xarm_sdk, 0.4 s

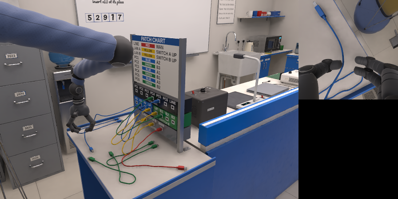R 551 140 844, 1 0 -100, -77 64 -1, 31, tips 0 -27 159, 15 26 160, -15 26 160. Base. Camera 182 -1051 1464, 55 76 -34, 80 -59 -2
arm.set_servo_cartesian([550.8, 140.1, 844.1, -179.6, 0.0, -129.5])
arm.set_gripper_position(170)
arm.move_thumb(0.0, -27.2, 158.7)
arm.move_index(15.2, 25.9, 160.1)
arm.move_middle(-15.2, 25.8, 159.9)
base.move(0.0, 0.0, 0.0)

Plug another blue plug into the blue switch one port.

arm.set_servo_cartesian([552.3, 148.2, 899.8, -179.7, 0.1, -130.0])
arm.set_gripper_position(118)
arm.move_thumb(0.0, -22.0, 157.3)
arm.move_index(15.2, 20.9, 158.9)
arm.move_middle(-15.2, 20.9, 158.7)
